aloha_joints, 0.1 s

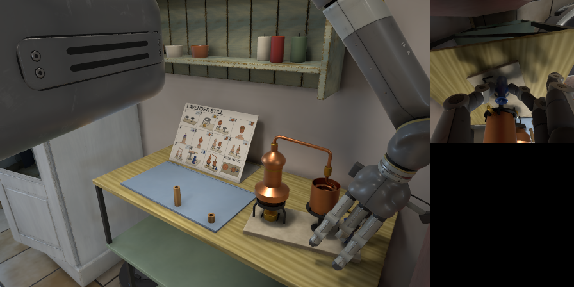R joints 21 84 -33 80 -85 -63 -49, 513 -323 53, 15 29 -94, -88 47 0, 22, tips 0 -25 175, 30 102 174, 0 21 177, -30 94 176. Torso joints 894. Base. Camera -84 -228 484, 87 33 -38, 34 -94 -2
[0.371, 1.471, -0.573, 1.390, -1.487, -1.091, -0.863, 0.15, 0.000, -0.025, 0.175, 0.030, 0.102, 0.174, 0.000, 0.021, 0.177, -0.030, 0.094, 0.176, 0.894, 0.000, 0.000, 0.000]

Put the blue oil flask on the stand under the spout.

[0.368, 1.489, -0.573, 1.337, -1.502, -1.097, -0.813, 0.05, 0.000, -0.013, 0.171, 0.030, 0.108, 0.170, 0.000, 0.004, 0.171, -0.030, 0.094, 0.176, 0.894, 0.000, 0.000, 0.000]
